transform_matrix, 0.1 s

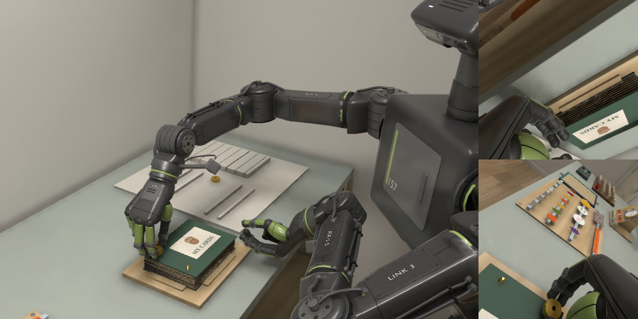R 553 -120 920, -3 3 -100, 60 80 0, 18, tips 15 28 125, 24 61 126, 7 61 126, -10 43 57, -21 42 52. L 359 -143 939, 82 -57 0, 6 10 99, 14, tips 15 -32 124, 24 -61 125, 6 -61 125, -10 -40 66, -22 -40 59. Base. Camera 567 738 1528, -18 -89 -42, -98 17 7
right matrix: -0.802 0.597 -0.033 0.553 0.596 0.802 0.029 -0.120 0.044 0.004 -0.999 0.920; gripper: 0.018; thumb: 0.015 0.028 0.125; index: 0.024 0.061 0.126; middle: 0.007 0.061 0.126; ring: -0.010 0.043 0.057; little: -0.021 0.042 0.052
left matrix: 0.562 0.062 0.825 0.359 0.819 0.096 -0.565 -0.143 -0.114 0.993 0.003 0.939; gripper: 0.014; thumb: 0.015 -0.032 0.124; index: 0.024 -0.061 0.125; middle: 0.006 -0.061 0.125; ring: -0.010 -0.040 0.066; little: -0.022 -0.040 0.059
base: 0.000 0.000 0.000

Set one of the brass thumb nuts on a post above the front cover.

right matrix: -0.802 0.596 -0.033 0.553 0.596 0.803 0.029 -0.120 0.043 0.004 -0.999 0.917; gripper: 0.003; thumb: 0.016 0.035 0.123; index: 0.023 0.057 0.124; middle: 0.006 0.058 0.125
left matrix: 0.562 0.062 0.825 0.359 0.819 0.096 -0.565 -0.142 -0.114 0.993 0.003 0.939; middle: 0.006 -0.061 0.124
